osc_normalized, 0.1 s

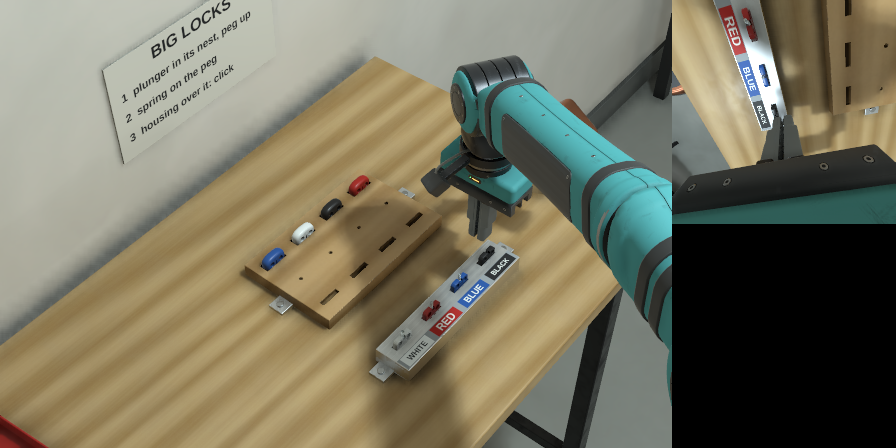R 627 -99 72, 0 0 -100, 92 40 0, 3. Camera -210 479 1141, 63 -28 -72, -43 -90 -3

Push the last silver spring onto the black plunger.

[-0.002, 0.000, -0.004, 0.000, 0.000, 0.000, 1.00]
